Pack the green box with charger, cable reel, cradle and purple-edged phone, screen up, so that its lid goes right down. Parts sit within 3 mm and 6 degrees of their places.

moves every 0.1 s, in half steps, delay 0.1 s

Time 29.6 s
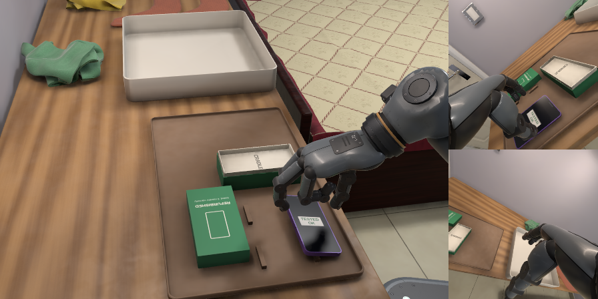C536 R539555475500600499401500511096t517487622i529606623m506607625r482607621e603552540 L534621386486599499598514512067t517495623i527412625m506412625r487460567e606594310

L502512496
hold
L500504500500500500500
hold
hold
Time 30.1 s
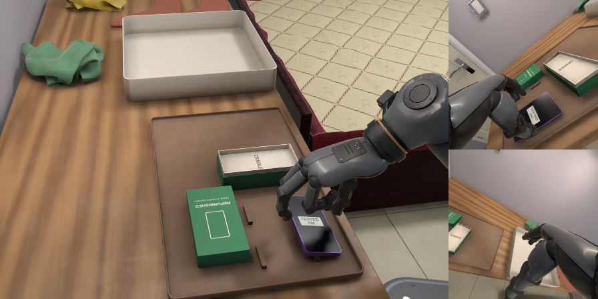C536 R539555475500600499401500511096t517487622i529606623m506607625r482607621e603552540 L534623385485599498597515517067t517495623i527412625m506412625r487460567e607596311

L500504500
L500510502498500500500
L500518502
L500524500
L500522500
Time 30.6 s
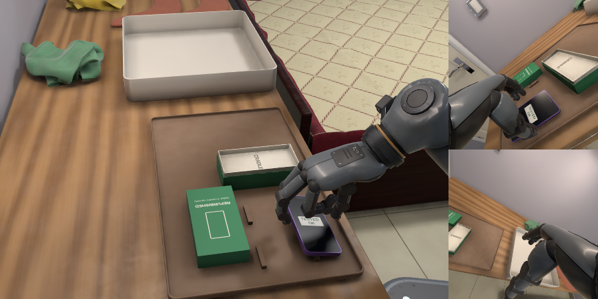C536 R539555475500600499401500511096t517487622i529606623m506607625r482607621e603552540 L534626386485599497597515517067t517495623i527412625m506412625r487460567e607597311

L500514500
L496506500
L490502499
L488500499
L490498499
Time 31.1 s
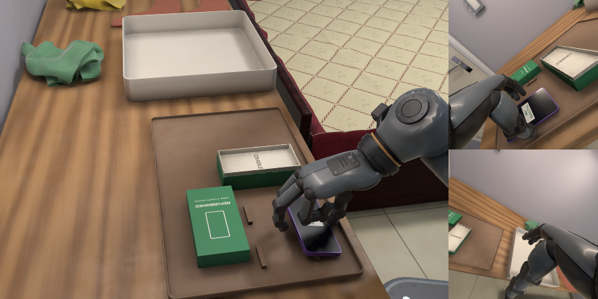C536 R540555475500600499401500511096t517487622i529606623m506607625r482607621e603552540 L533629385486599497597515517068t517496623i527412625m506412625r487460567e608598312

L494500497
L496500498t500498500
L498498498501500494500
L500496498501500488500t499497500
L500492498502500484500
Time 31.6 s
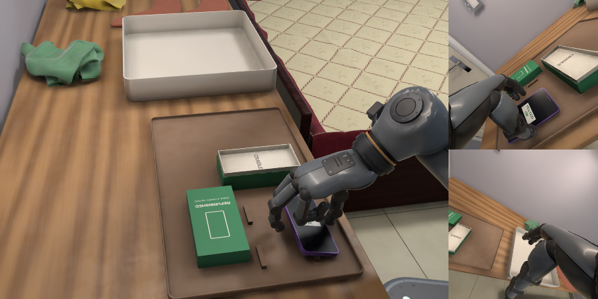C536 R540555475500600499401500511096t517487622i529606623m506607625r482607621e603552540 L532628385488599498598512517067t517495623i527412625m506412625r487460567e607598312

L500488498504500482500t500499500
L502490498503500486500t500501500
L502494500
L500496500
hold
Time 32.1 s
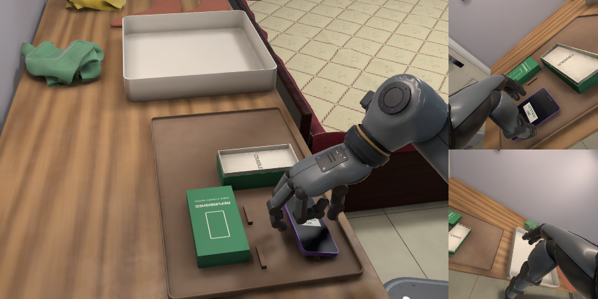C536 R539555475500600499401500511096t517487622i529606623m506607625r482607621e603552540 L533626385499600500599501517066t516494623i527412625m506412625r487460567e604597313

hold
hold
L504508502500498500500
L506516505
L504520502
L502520500
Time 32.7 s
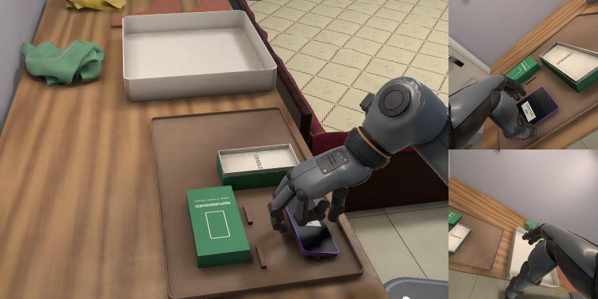C536 R539555475500600499401500511096t517487622i529606623m506607625r482607621e603552540 L533628385499600500598501518066t516495623i527412625m506412625r487460567e605598313

L498512500
L494502499
L492496499
L494494499
L494494499
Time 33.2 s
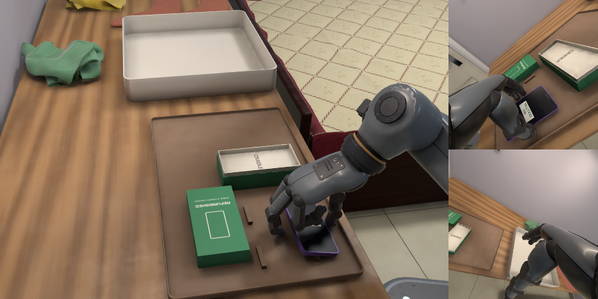C536 R539555475500600499401500511096t517487622i529606623m506607625r482607621e603552540 L532630385499600500598501518067t516495623i527412625m506412625r487460567e605599313

L496494500
L498496500
hold
hold
L504502500
L508504501
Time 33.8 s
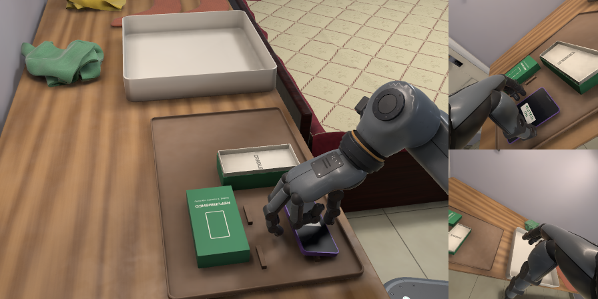C536 R539555475500600499401500511096t517487622i529606623m506607625r482607621e603552540 L531629385499600500598501518067t516495623i527412625m506412625r487460567e604599314

L508506501
L504508500
L498506500
L494502499
L492498499
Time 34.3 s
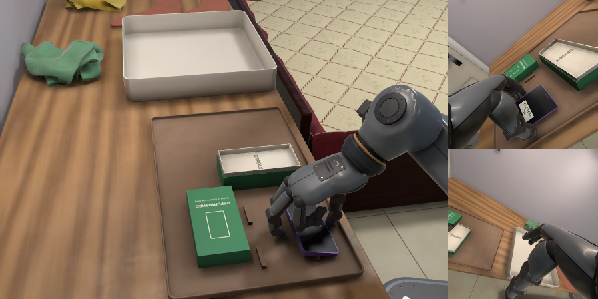C536 R539555475500600499401500511096t517487622i529606623m506607625r482607621e603552540 L532630385499600500598501518067t516495623i527412625m506412625r487460567e605599313

L492496499
Lt501498501
L498498498
Lt501497500e496490498
Lt501496500
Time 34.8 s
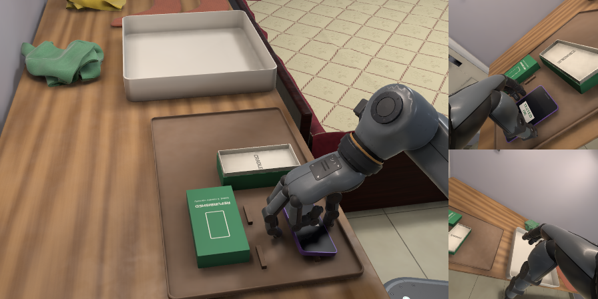C536 R539555475500600499401500511096t517487622i529606623m506607625r482607621e603552540 L531630385499600500598501518068t517496624i527412625m506412625r487460567e604599314

hold
Lt500497500
hold
L500498500t500497500
L500496500
L500494500
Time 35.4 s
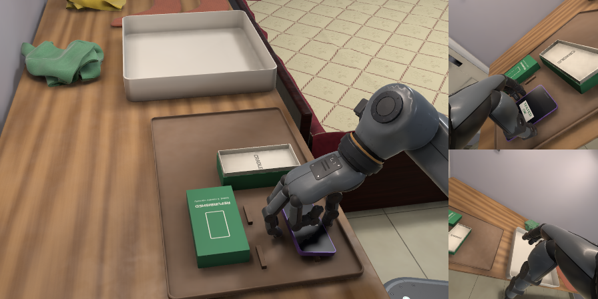C536 R540555475500600499401500511096t517487622i529606623m506607625r482607621e603552540 L531630385499600500598501518066t517494624i527412625m506412625r487460567e604598313

L504496500500498500500
L508500501
L510502499500498500500
Lt500501500
Lt500502500
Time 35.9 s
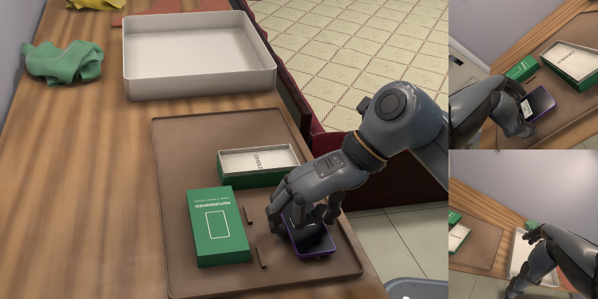C536 R539555475500600499401500511096t517487622i529606623m506607625r482607621e603552540 L532629385499600500598501519064t517492624i527412625m506412625r487460567e605598313

hold
hold
L498500500t500495500i500504500m500504500
L496502500i499509500m500510500
Li499509500m500505500
Lt500496500i500505500m500500499
